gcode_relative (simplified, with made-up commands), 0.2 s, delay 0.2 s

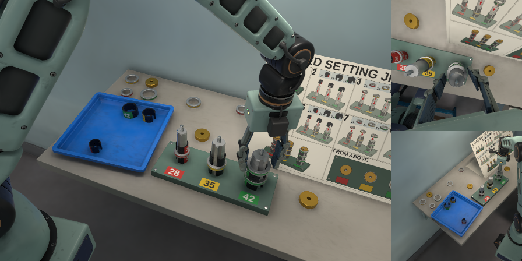R 360 -387 104, 0 -1 -100, 33 -94 1, 65. Base. Camera -133 -333 653, 70 14 -70, 22 -98 2

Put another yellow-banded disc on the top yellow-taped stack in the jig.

G91 G1 X3.5 Y3.3 Z24.5
